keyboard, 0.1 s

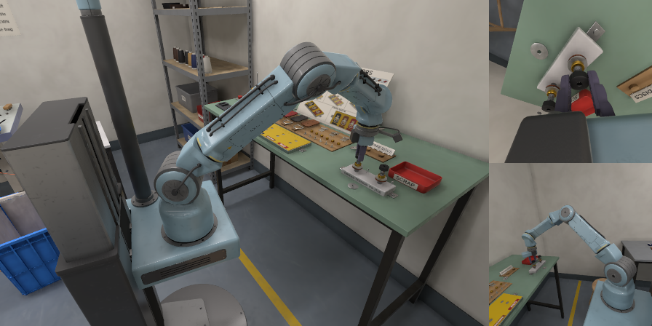R 378 452 769, 0 100 0, 14 0 99, 24. Base. Camera 1386, -2 52 86, 100 3 0

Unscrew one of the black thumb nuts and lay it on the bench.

> x9
